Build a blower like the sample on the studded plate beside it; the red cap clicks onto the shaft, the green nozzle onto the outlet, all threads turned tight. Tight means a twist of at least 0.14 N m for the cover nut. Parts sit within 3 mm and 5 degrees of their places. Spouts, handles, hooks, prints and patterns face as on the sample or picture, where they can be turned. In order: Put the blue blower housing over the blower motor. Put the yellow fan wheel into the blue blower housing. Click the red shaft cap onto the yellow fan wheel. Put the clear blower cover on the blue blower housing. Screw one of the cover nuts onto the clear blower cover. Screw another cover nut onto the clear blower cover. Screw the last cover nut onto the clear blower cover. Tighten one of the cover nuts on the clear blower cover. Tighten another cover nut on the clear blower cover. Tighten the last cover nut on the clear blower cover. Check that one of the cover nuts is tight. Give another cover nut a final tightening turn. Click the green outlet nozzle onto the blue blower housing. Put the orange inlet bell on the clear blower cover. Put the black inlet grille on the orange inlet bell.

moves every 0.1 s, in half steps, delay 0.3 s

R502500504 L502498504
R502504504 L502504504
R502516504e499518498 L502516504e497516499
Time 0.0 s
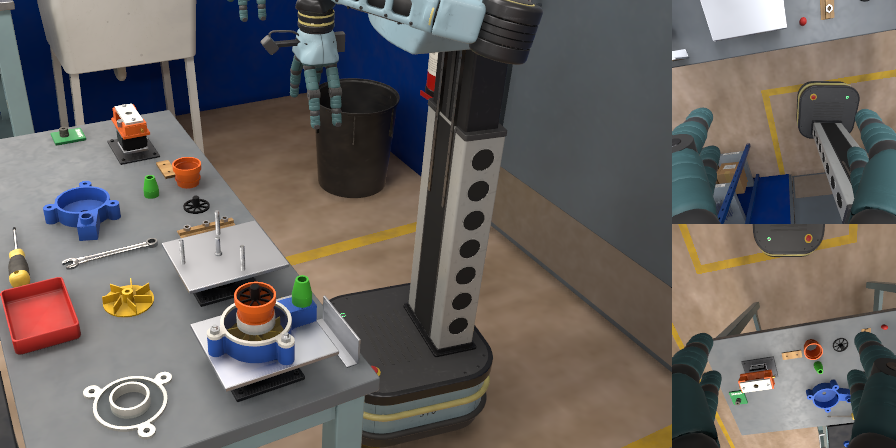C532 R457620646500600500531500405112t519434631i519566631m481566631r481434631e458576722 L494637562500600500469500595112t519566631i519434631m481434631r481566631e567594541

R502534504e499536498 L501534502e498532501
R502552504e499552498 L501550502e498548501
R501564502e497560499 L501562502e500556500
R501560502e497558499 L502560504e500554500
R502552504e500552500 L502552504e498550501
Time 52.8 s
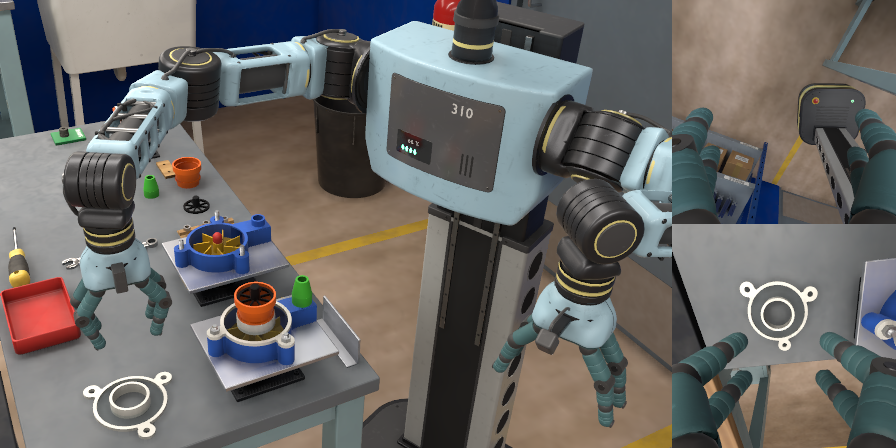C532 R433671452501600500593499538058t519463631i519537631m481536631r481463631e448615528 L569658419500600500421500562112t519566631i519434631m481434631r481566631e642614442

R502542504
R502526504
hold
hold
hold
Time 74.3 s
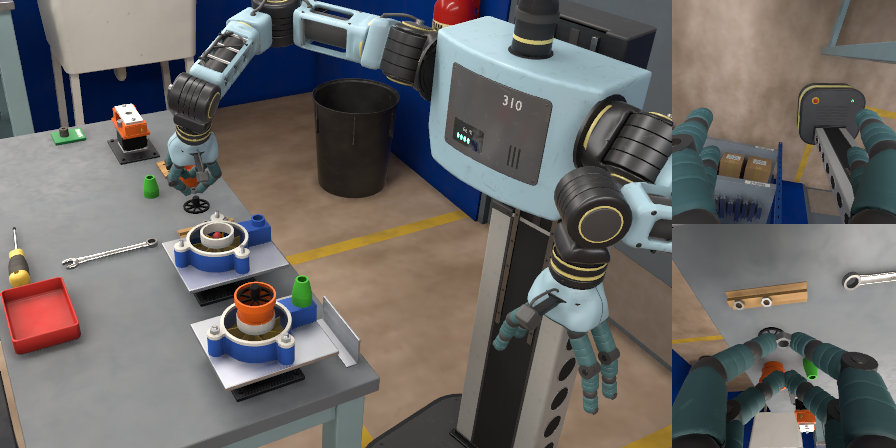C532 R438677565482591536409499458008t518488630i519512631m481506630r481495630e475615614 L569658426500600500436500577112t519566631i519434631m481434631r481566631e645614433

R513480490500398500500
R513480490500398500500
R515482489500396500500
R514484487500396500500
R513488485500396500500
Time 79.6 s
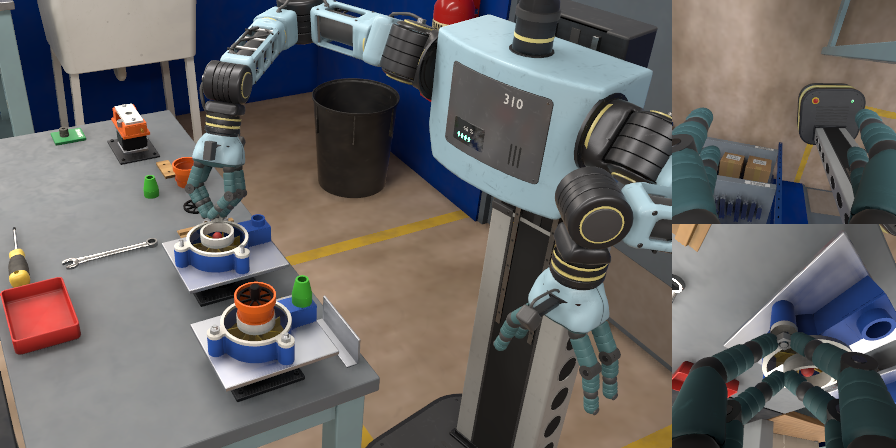C532 R451677539485592465592500460008t518488630i519512631m481506630r481495630e486620630 L570658426500600500436500577112t519566631i519434631m481434631r481566631e645614433

R495500513499646503500e449464424
R498500514501646502500e449462409
R500500515501646502500e454468407
R503500516501644502500e462476410
R507500514501644502500e469484415
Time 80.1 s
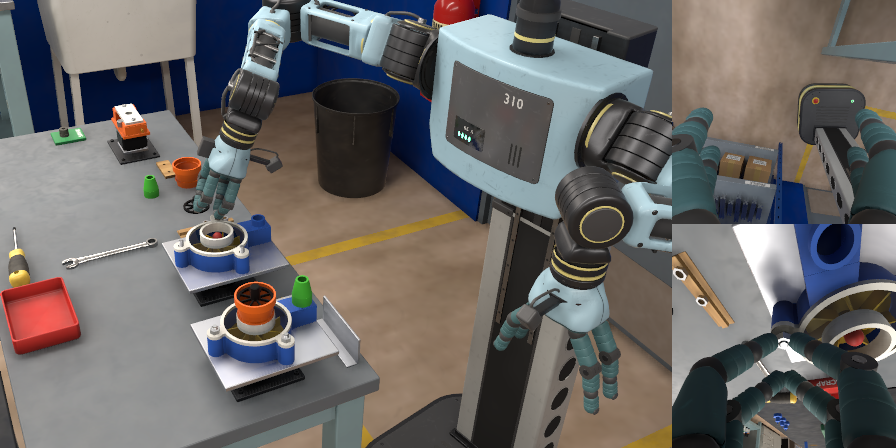C532 R449677542462592496510500401008t518488630i519512631m481506630r481495630e479616621 L570658426500600500436500577112t519566631i519434631m481434631r481566631e645614433

R510500513501644502500e476492425
R511502510501644502500e482496438
R512502507501644502500
R513500505501644502500
R514500502500646500500
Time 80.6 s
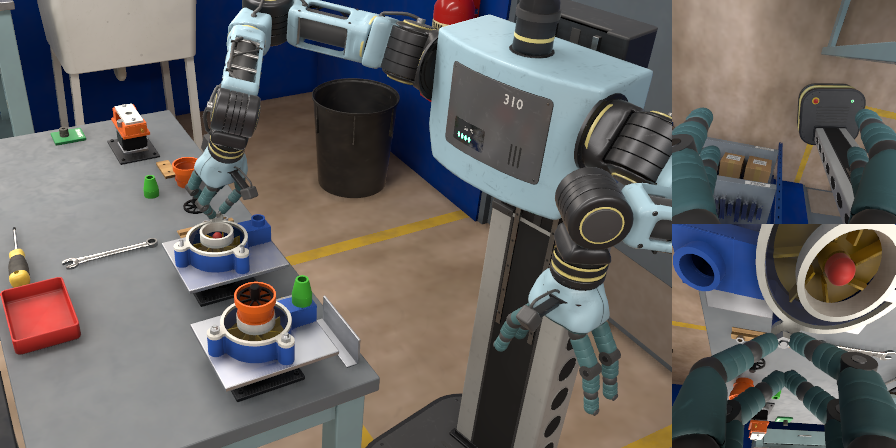C532 R450677545478592532419500442008t518488630i519512631m481506630r481495630e471611604 L570658426500600500436500577112t519566631i519434631m481434631r481566631e645614433

R513498500500644500500e497512495
R513500499500644500500e501506506
R511500495500644500500
R510498493500642500500
R507498490500630500500
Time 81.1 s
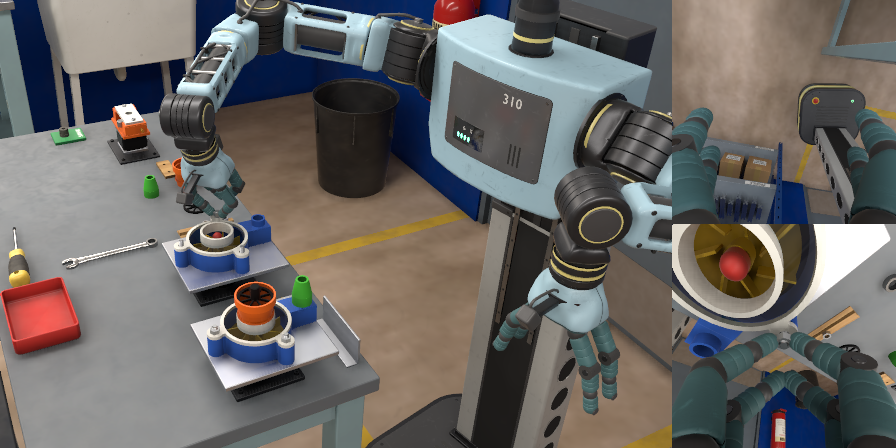C532 R454677545517592535409500543008t518488630i519512631m481506630r481495630e470613597 L569658426500600500436500577112t519566631i519434631m481434631r481566631e645614433

R501498488500612500500
R498498490500576500500
hold
hold
hold
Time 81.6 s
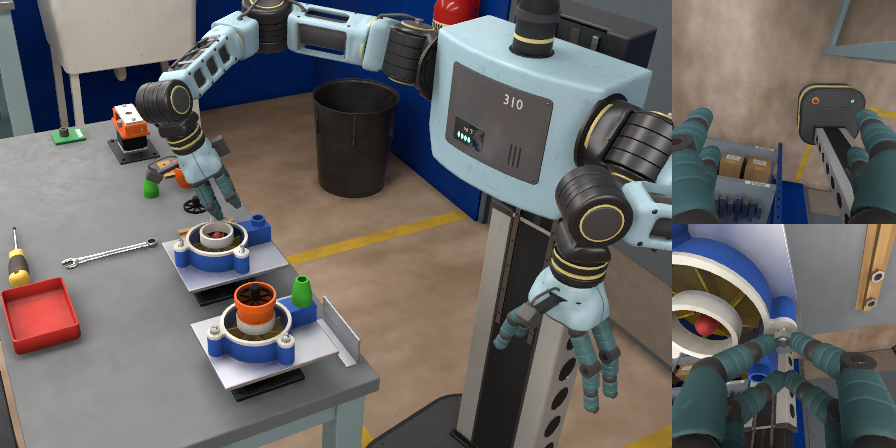C532 R456677543539592507481500598008t518488631i519511631m481506630r481495630e471615604 L570658426500600500436500577112t519566631i519434631m481434631r481566631e645614433

hold
hold
R501500502500500500500
hold
hold
hold
